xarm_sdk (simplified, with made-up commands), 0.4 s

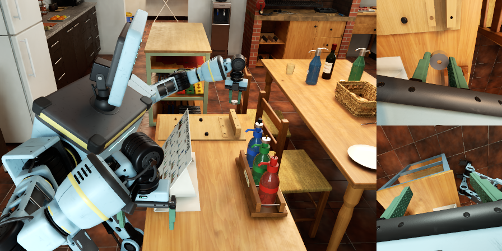R 421 -298 359, 0 -1 -100, -94 -34 0, 110. L 401 682 253, 1 0 -100, 99 12 1, 33. Base. Camera 699 -749 941, -31 80 -50, 93 37 2
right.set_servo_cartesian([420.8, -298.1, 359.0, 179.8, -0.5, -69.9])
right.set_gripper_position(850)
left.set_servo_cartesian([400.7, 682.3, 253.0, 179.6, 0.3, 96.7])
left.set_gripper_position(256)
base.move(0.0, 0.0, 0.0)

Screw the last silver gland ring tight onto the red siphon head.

right.set_servo_cartesian([420.7, -298.3, 358.9, 179.9, -0.5, -69.9])
left.set_servo_cartesian([459.6, 609.9, 288.9, 179.6, 0.3, 106.6])
left.set_gripper_position(179)
